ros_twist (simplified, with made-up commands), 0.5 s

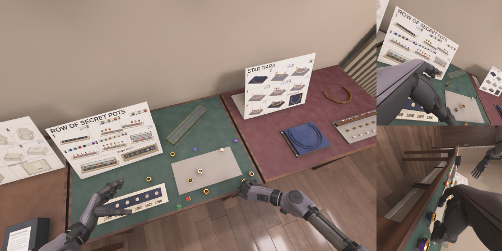R 305 -326 32, 79 0 -62, 1 100 0, 19, tips 15 22 108, 23 71 110, 5 43 74, -11 40 66, -27 38 60. L 369 170 237, 9 -90 -43, -95 -20 22, 96, tips 15 12 123, 26 -105 124, 5 -106 125, -16 -106 122, -40 -102 103. Base. Head -17 60. Camera 223 -20 877, 47 -15 -87, -30 -96 0

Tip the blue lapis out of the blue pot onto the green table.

right_twist: {linear: {x: 0.026, y: 0.000, z: -0.032}, angular: {x: 0.00, y: 0.00, z: 0.02}}
right_gripper: {position: 0.020}
right_thumb: {thumb_x: 0.000, thumb_y: 0.000, thumb_z: 0.000}
right_index: {index_x: 0.000, index_y: 0.000, index_z: 0.000}
right_middle: {middle_x: 0.000, middle_y: 0.000, middle_z: 0.000}
right_ring: {ring_x: 0.000, ring_y: 0.000, ring_z: 0.000}
right_little: {little_x: 0.000, little_y: 0.000, little_z: 0.000}
left_twist: {linear: {x: 0.000, y: 0.000, z: 0.000}, angular: {x: 0.00, y: 0.00, z: 0.00}}
left_gripper: {position: 0.096}
left_thumb: {thumb_x: 0.000, thumb_y: 0.000, thumb_z: 0.000}
left_index: {index_x: 0.000, index_y: 0.000, index_z: 0.000}
left_middle: {middle_x: 0.000, middle_y: 0.000, middle_z: 0.000}
left_ring: {ring_x: 0.000, ring_y: 0.000, ring_z: 0.000}
left_little: {little_x: 0.000, little_y: 0.000, little_z: 0.000}
cmd_vel: {linear: {x: 0.000, y: 0.000}, angular: {z: 0.000}}
head: {pan: 0.00, tilt: 0.00}
